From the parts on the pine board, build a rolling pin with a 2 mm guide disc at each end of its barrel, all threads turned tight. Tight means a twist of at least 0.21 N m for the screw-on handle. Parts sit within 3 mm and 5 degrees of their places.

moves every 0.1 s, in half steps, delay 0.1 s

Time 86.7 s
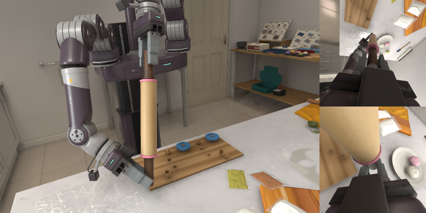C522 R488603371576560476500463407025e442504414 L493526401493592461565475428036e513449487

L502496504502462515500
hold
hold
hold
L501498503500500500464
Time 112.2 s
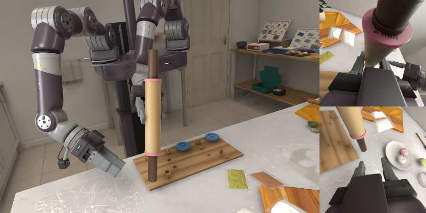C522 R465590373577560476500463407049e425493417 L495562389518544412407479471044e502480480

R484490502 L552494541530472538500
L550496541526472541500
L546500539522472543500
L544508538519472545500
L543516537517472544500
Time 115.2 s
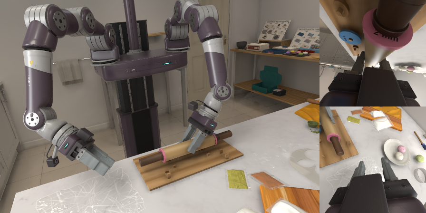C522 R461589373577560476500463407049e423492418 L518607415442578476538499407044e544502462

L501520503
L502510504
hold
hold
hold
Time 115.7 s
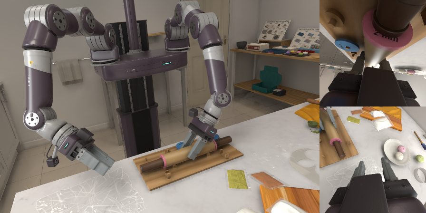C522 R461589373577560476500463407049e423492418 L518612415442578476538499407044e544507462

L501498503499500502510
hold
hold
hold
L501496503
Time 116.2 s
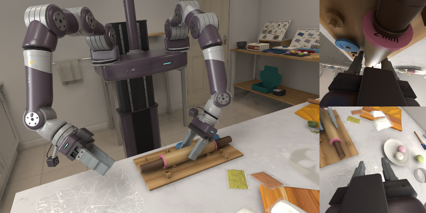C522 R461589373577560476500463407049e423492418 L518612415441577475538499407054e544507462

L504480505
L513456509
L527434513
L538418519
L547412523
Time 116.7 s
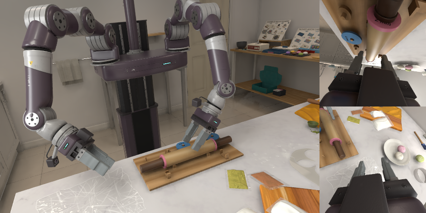C522 R461589373577560476500463407049e423492418 L522602417442577475538499408054e546499463

L555414526
L550428522
L539444518
L521468511
L507488504
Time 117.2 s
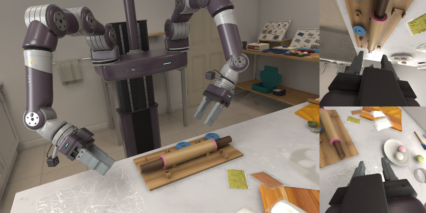C522 R461589373577560476500463407049e423492418 L534583422442577475538499408054e553481471

L501496503
hold
hold
hold
hold
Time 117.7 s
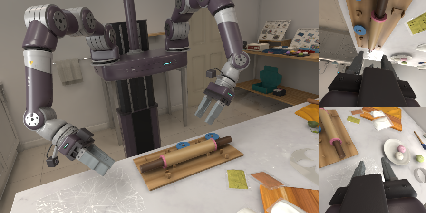C522 R461589373577560476500463407049e423492418 L534582422441577475538499407054e553480471

hold
hold
hold
hold
hold
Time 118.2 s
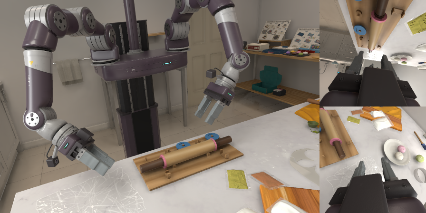C522 R461589373577560476500463407049e423492418 L534582422441577475538499407054e553480471

done
